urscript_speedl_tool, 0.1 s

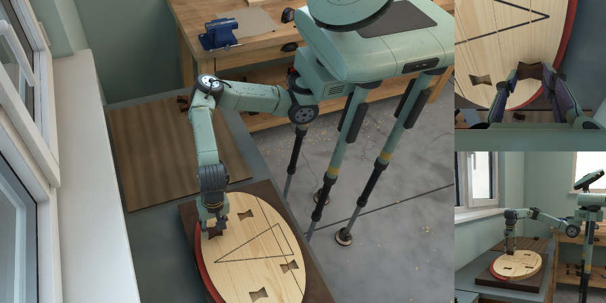R -35 1001 558, 0 100 0, -94 0 -33, 45. Base. Camera 1097, 0 76 65, 100 -1 0

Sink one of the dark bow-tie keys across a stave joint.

speedl(in_tool([-0.001, 0.000, 0.019, 0.00, 0.00, 0.00]), a=5)
rq_move(181)
set_base([0.000, 0.000, 0.00])
